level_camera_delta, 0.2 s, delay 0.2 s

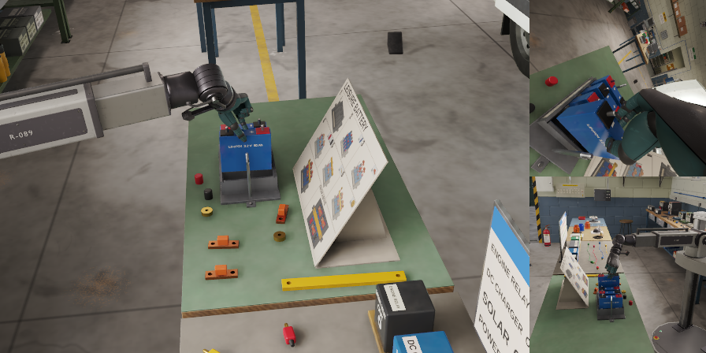R -98 774 1431, 39 92 4, -9 0 100, 26, tips 15 26 122, 23 67 123, 5 67 123, -8 29 64, -17 31 56. Base. Camera 949, -3 54 84, 100 5 0

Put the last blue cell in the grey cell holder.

R500528503499498497485t501532486i499484496m500482492r500500499l501500501 B500500500
